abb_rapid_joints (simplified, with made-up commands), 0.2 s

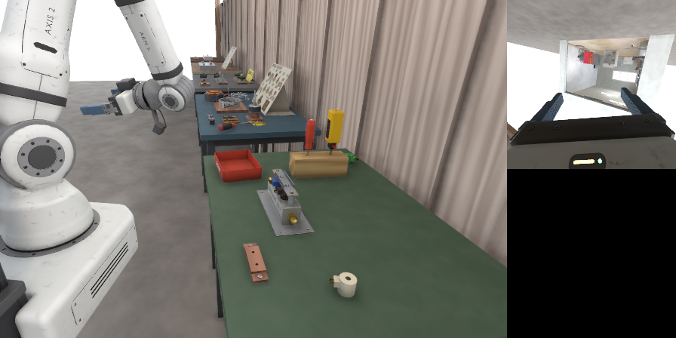R joints 32 15 142 67 89 10, 374 46 1137, 19 97 -16, -97 16 -19, 110. Torso joints 552. Base. Camera -387 -422 1310, 91 8 -41, 10 -99 2
MoveAbsJ [32.0,14.9,141.9,67.2,89.3,10.5], v10, fine, tool0;
g_MoveTo 110.0;
Set_torso [552.2];
Set_base [0.0,0.0,0.0];

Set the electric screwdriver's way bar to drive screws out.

Set_base [46.2,0.0,0.0];
